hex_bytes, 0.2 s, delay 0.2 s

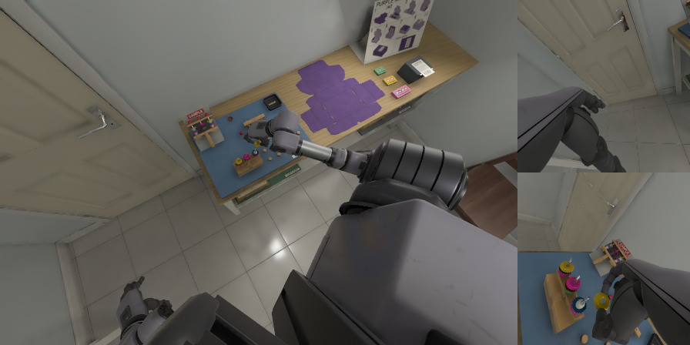R -8 729 378, 0 100 0, -91 0 41, 13, tips 15 25 109, 22 64 110, 5 43 68, -12 41 61, -27 39 55. L -347 695 -182, 0 100 0, 86 0 -51, 96, tips 15 12 123, 26 -105 124, 5 -106 125, -16 -106 122, -40 -102 103. Base. Camera 1710, 0 95 32, 100 0 0

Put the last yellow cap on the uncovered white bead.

88880682E800800800E35800800800800800800800800800800800800800800800800800800800800800000800800800800800800800800800800800800800800800800800800
